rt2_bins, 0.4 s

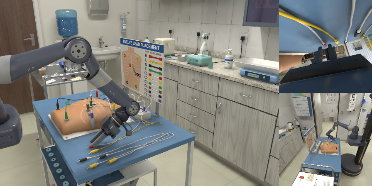R 434 -111 25, -78 12 -62, -15 -99 -1, 21. Base. Camera 110 -986 563, 51 80 -32, 84 -54 -1

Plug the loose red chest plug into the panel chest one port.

0 128 128 120 128 127 128 207 128 128 128
